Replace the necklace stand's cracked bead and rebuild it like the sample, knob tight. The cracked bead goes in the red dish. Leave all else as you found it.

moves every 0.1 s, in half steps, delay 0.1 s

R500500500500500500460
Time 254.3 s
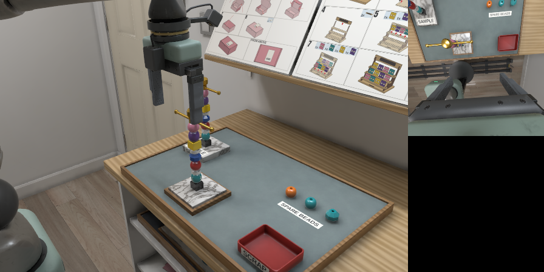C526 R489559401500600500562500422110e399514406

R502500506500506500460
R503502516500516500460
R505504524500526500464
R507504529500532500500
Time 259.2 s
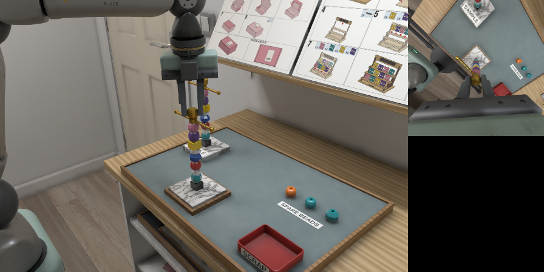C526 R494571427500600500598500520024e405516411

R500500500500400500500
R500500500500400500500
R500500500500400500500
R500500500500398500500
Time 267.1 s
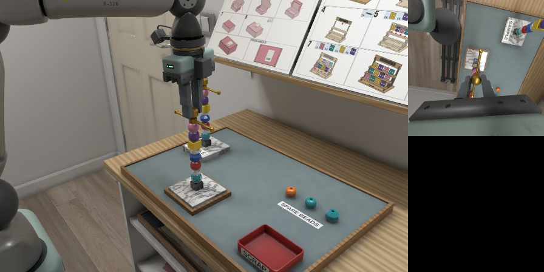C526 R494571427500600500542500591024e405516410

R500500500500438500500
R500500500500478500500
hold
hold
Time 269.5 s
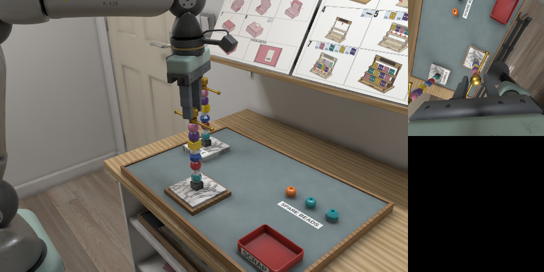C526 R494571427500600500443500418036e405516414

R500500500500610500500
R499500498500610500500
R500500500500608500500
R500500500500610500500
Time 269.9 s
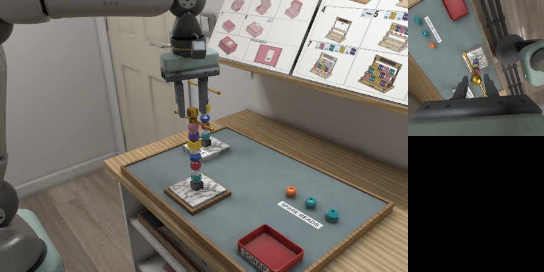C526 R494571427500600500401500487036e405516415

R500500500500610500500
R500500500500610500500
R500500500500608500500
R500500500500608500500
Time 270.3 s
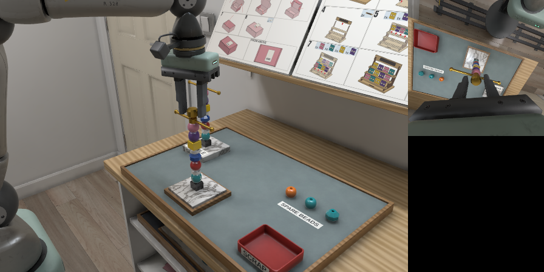C526 R494571427500600500424500565036e405516415

R500500500500602500500
R500500500499562498500
R500500500499522498500
R500500500500504500500
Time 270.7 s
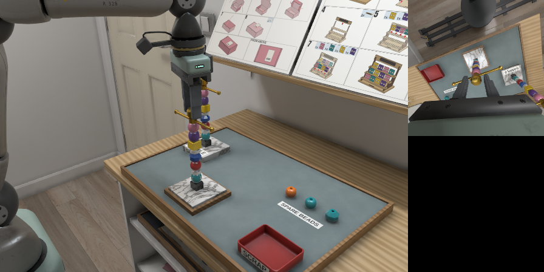C526 R494571427501600500464500593036e404516416

R500500500500500500464
R500500500
hold
hold
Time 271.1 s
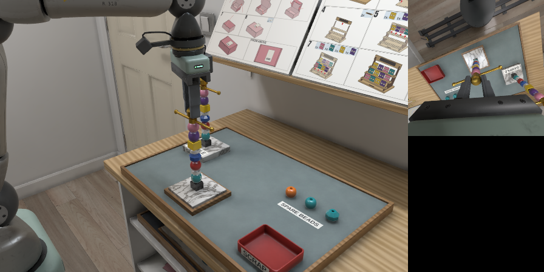C526 R494571427501600500464500593024e404516416

R500500500501492502500
R500500500501452502500
R500500500500412500500
R500500500500396500500
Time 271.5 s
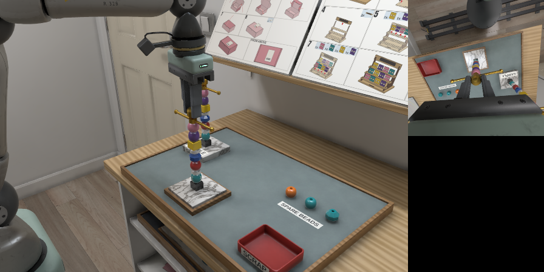C526 R494571427500600500434500575024e405516415

R500500500500392500500
R500500500500390500500
R500500500500390500500
R500500500500390500500
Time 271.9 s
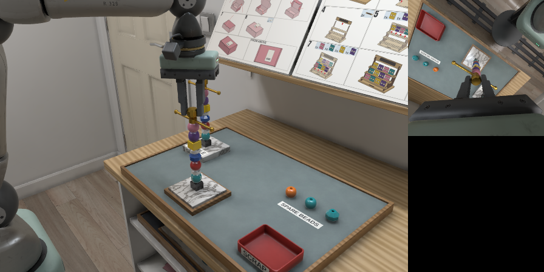C526 R494571427500600500400500502024e405516414

R500500500500390500500
R500500500500390500500
R500500500500390500500
R500500500500390500500
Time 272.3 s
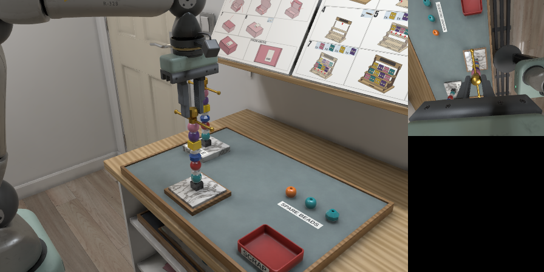C526 R494571427500600500425500434024e405516414

R500500500500390500500
R500500500500392500500
R500500500500392500500
R500500500500390500500
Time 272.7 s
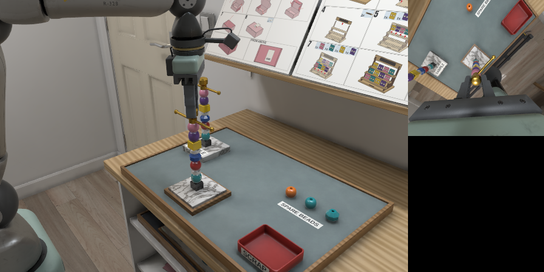C526 R494571427500600500509500400024e405516413

R500500500500390500500
R500500500500390500500
R500500500500392500500
R500500500500392500500
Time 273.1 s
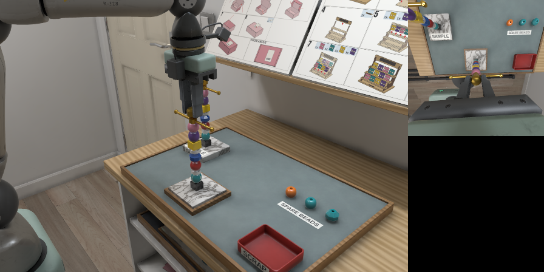C526 R494571427500600500580500440024e405516412

R500500500500390500500
R500500500500390500500
R500500500500390500500
R500500500500390500500
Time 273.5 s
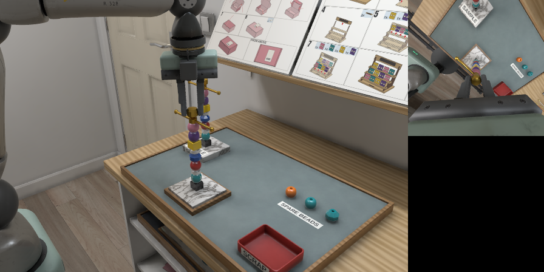C526 R494571427500600500598500519024e405516411

R500500500500390500500
R500500500500392500500
R500500500500392500500
R500500500500390500500
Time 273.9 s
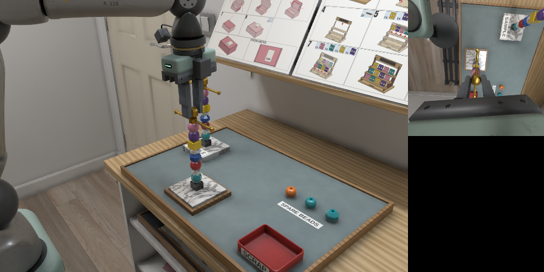C526 R494571427500600500552500586024e405516411

R500500500500398500512
R500500500500438500500
R500500500500478500500
hold
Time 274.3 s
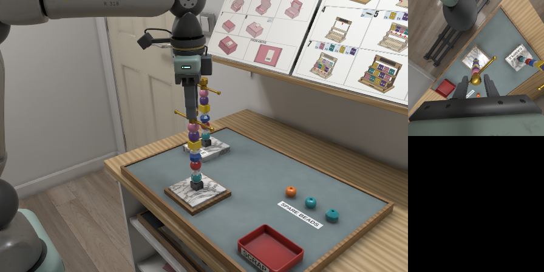C526 R494571427500600500504500600036e406516410

hold
hold
R500500500500548500500
R500500500500594500500
R500500500500608500500
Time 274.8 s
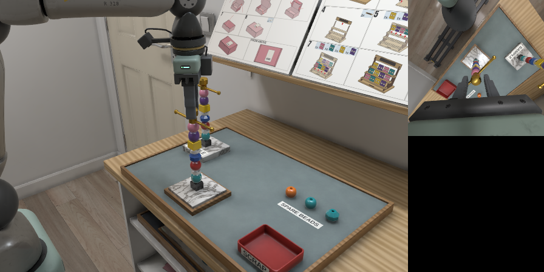C526 R494571427500600500529500596036e405516411

R500500500500608500500
R500500500500610500500
R500500500500610500500
R500500500500610500500
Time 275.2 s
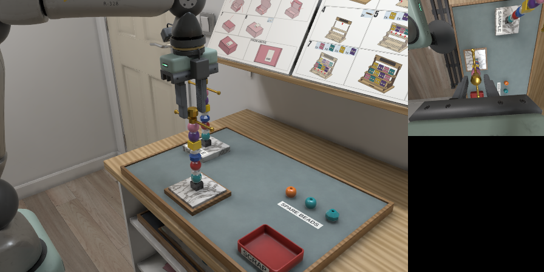C526 R494571427500600500590500543036e405516411

R500500500500610500500
R500500500500608500500
R500500500500608500500
R500500500500610500500
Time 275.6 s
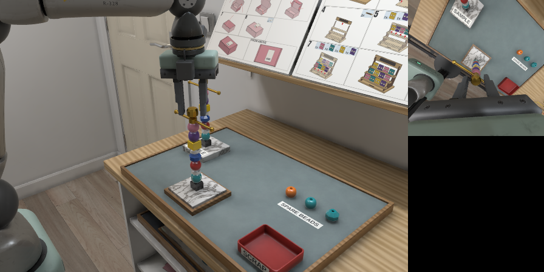C526 R494571427500600500592500462036e405516412

R500500500501610502500
R500500500501610502500
R500500500500608500500
R500500500499608498500
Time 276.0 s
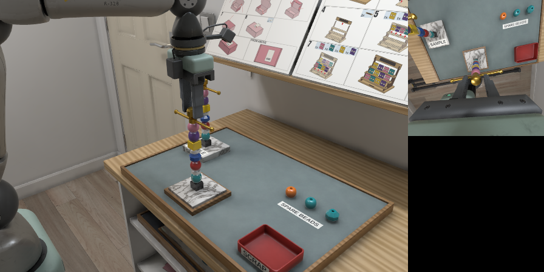C526 R494571427499600500533500406036e405516412

R500500500500610500500
R500500500500610500500
R500500500500608500500
R500500500500608500500
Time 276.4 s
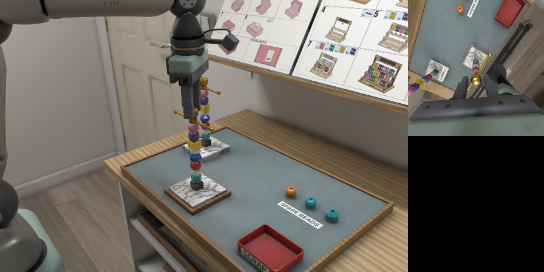C526 R494571427500600500452500412036e405516413

R500500500500610500500
R500500500500610500500
R500500500500610500500
R500500500500610500500
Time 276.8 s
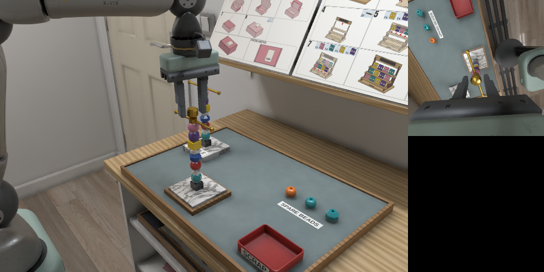C526 R494571427500600500406500467036e405516414

R500500500500608500500
R500500500500608500500
R500500500499610498500
R500500500499610498500
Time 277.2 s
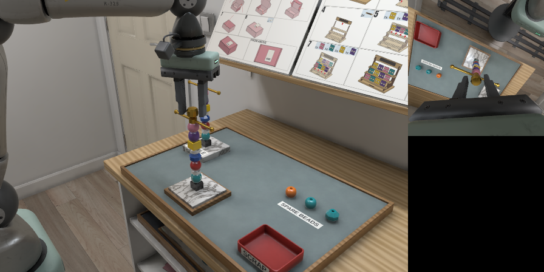C526 R494571427499600500412499548036e405516415

R500500500500602500500e497502511
R500500500500564500500
hold
hold
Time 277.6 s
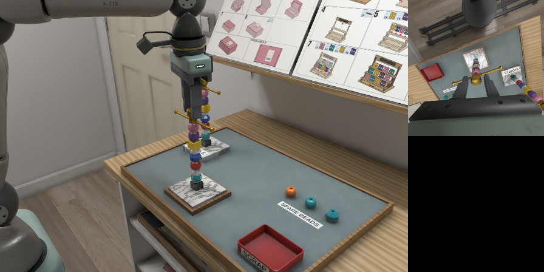C526 R494571427500600500464500593036e404516416

R500500500500500500464
hold
hold
hold
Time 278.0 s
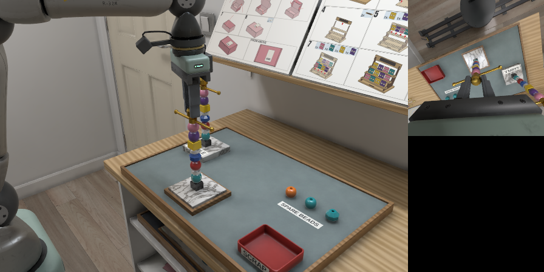C526 R494571427500600500464500593024e404516416

R500500500500492500500
R500500500500452500500
R500500500500412500500
R500500500500394500500
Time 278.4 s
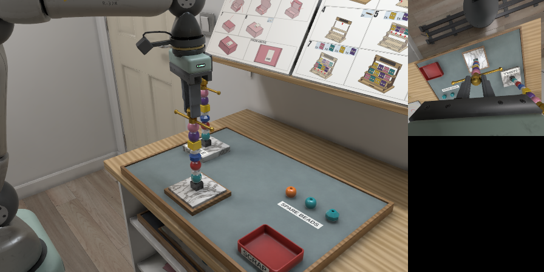C526 R494571427500600500442500581024e404516415

R500500500500392500500
R500500500500392500500
R500500500500390500500
R500500500500390500500
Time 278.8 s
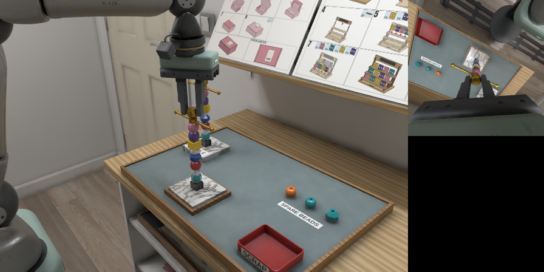C526 R494571427500600500401500512024e405516414

R500500500500390500500
R500500500500390500500
R500500500500390500500
R500500500500390500500
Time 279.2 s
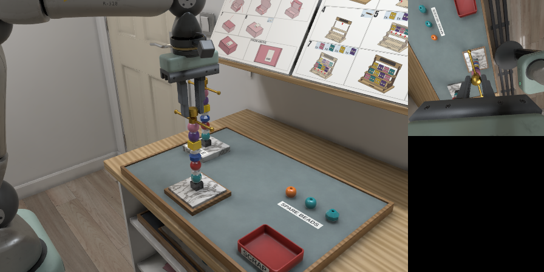C526 R494571427500600500425500434024e405516414

R500500500500392500500
R500500500500390500500
R500500500500390500500
R500500500500390500500
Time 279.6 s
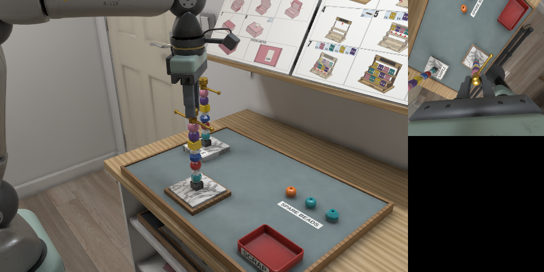C526 R494571427500600500499500400024e405516413

R500500500500392500500
R500500500500392500500
R499500498500390500500
R499500498500390500500
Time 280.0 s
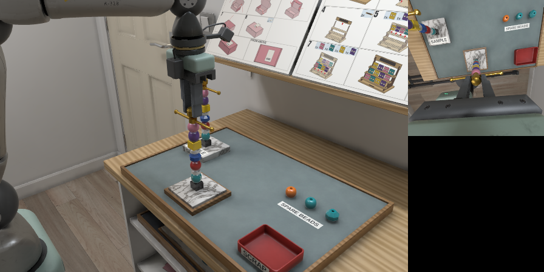C526 R494571427500600500573500432024e405516412

R499500498500390500500
R500500500500390500500
R500500500500392500500
R500500500500390500500
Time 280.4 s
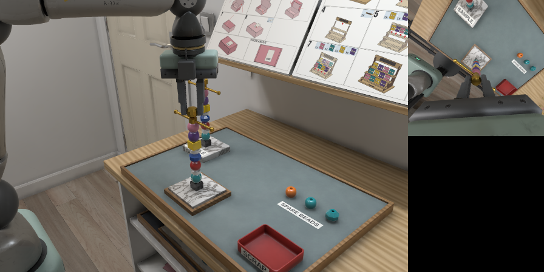C526 R494571427500600500600500509024e405516411

R500500500500390500500
R500500500500390500500
R502500499500390500500
R502500499500390500500
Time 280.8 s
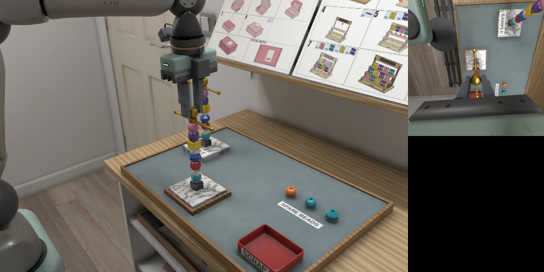C526 R494571427500600500560500580024e405516411

R502500499500398500512
R500502500500438500500
R500502500500480500500
hold
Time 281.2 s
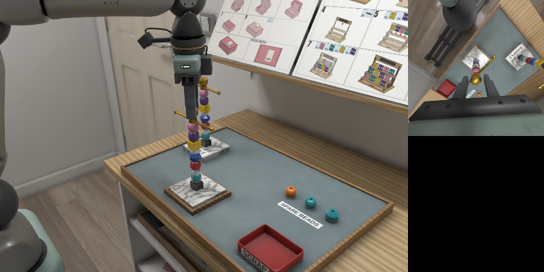C526 R494571427500600500506500600036e406516410

hold
R500498500500500500500
hold
R500500500
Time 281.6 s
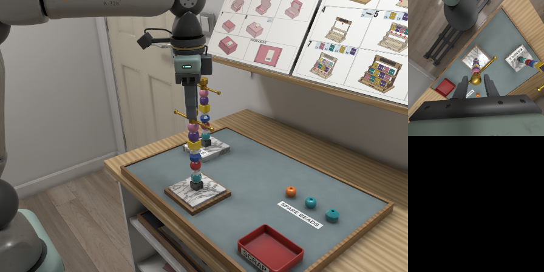C526 R494570427500600500505500600036e406516410

hold
R500500500500508500500
R500500500500546500500
R500500500500588500500
R500500500500606500500
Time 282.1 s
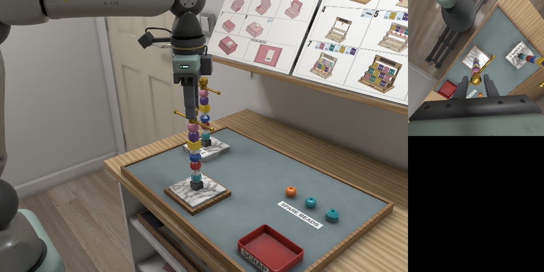C526 R494571427500600500529500596036e406516411

R500500500500608500500
R500500500500610500500
R498500501500610500500
R500500500500610500500
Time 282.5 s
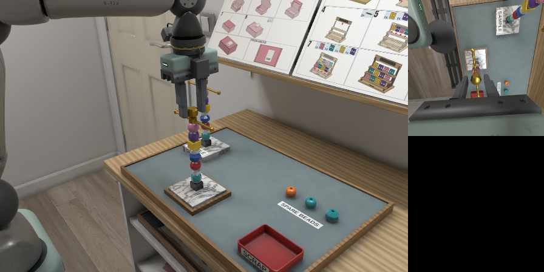C526 R494571427500600500590500543036e405516411

R500500500500608500500
R501500502500608500500
R500500500500610500500
R500500500500610500500
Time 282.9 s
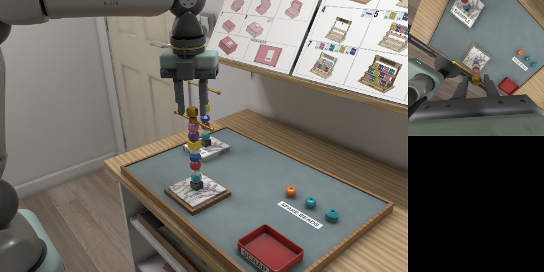C526 R494570427500600500592500462036e405516412

R500500500500608500500
R500500500500610500500
R500500500500610500500
R500500500500608500500
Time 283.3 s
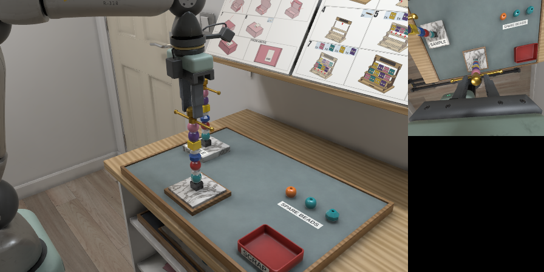C526 R494571427500600500533500406036e405516412

R500500500500610500500
R500500500500610500500
R500500500500608500500
R500500500500610500500
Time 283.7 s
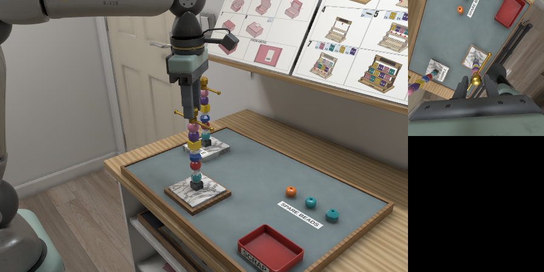C526 R494571427500600500461500408036e405516413

R500500500500610500500
R500500500500608500500
R500500500500610500500
R500500500502610499500
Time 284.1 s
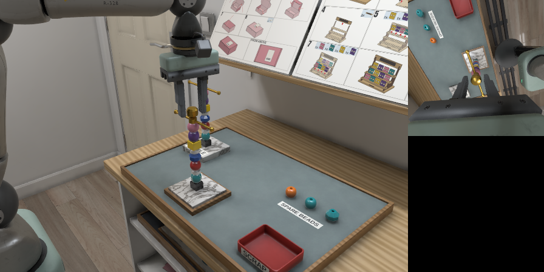C526 R494571427500600500403500477036e405516414

R500500500500608500500
R500500500500608500500
R500500500500610500500
R499498498500610500500
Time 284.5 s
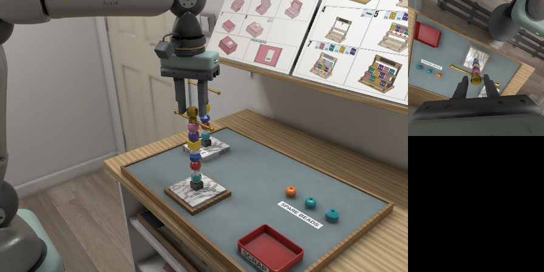C526 R494571427500600500418500557036e405516415

R500500500500602500500
R500500500500562500500
R500500500500522500500
hold
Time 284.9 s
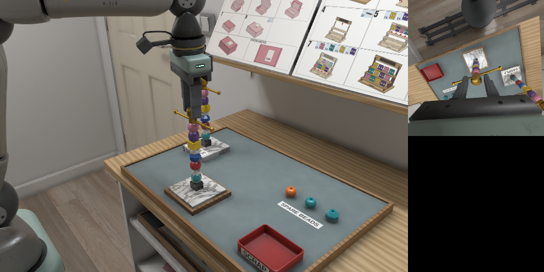C526 R494570427500600500464500593036e405516415

R500500500500498500464
hold
R500500500
hold
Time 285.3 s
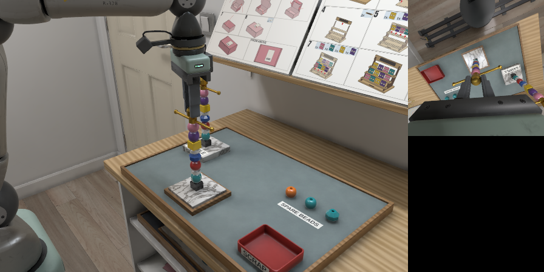C526 R494571427500600500463500593024e405516415

hold
hold
R500500500500454500500
R500500500500408500500
R500500500500392500500
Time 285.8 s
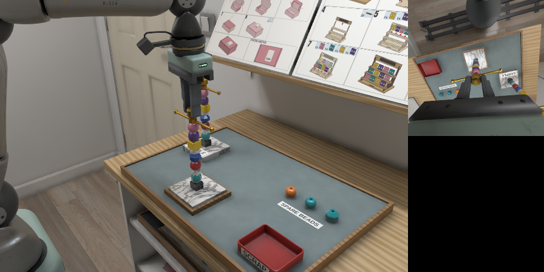C526 R494571427500600500434500575024e405516415

R500500500500390500500
R500500500500392500500
R500500500500392500500
R500500500500390500500
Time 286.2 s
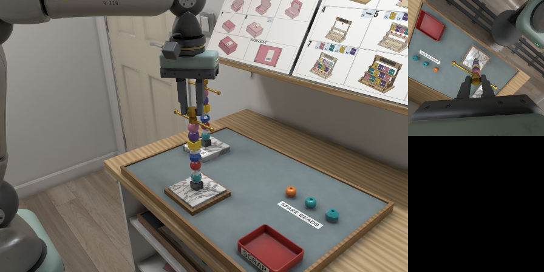C526 R494570427500600500400500502024e405516414

R500500500500390500500
R500500500500390500500
R500500500500390500500
R500500500500390500500
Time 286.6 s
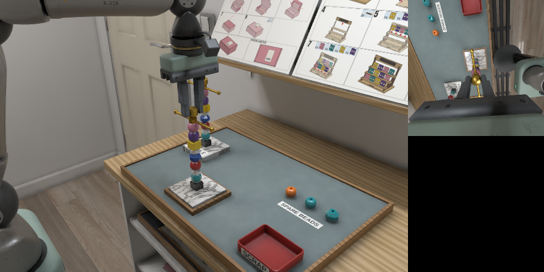C526 R494570427500600500432500427024e405516413

R500500500500390500500
R500500500500390500500
R500500500500390500500
R500500500500392500500
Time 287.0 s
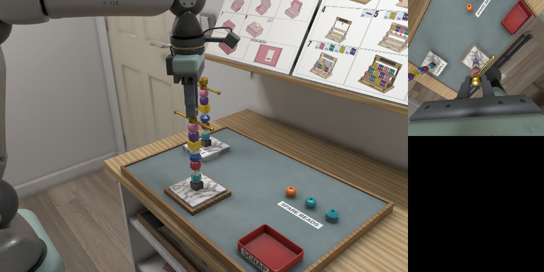C526 R494570427500600500509500400024e405516412

R500500500500392500500
R500500500500390500500
R500500500500390500500
R500500500500390500500
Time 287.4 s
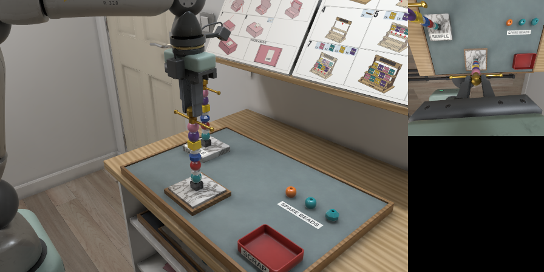C526 R494570427500600500573500432024e405516412

R500500500500392500500
R500500500500390500500
R500500500500390500500
R500500500500390500500
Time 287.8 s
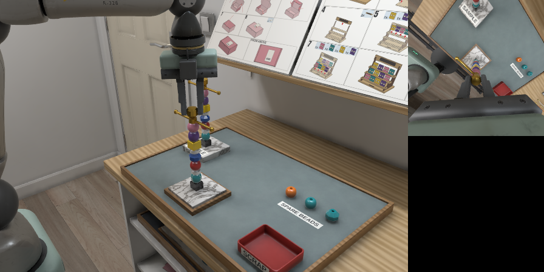C526 R494570427500600500598500519024e405516411

R500500500500390500500
R500500500500390500500
R500500500500392500500
R500500500500390500500
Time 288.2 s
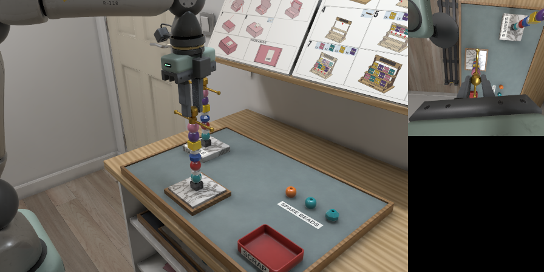C526 R494570427500600500551500586024e405516410

R500498500500398500500
R500488500500438500500
R500480500500478500500
R500486500
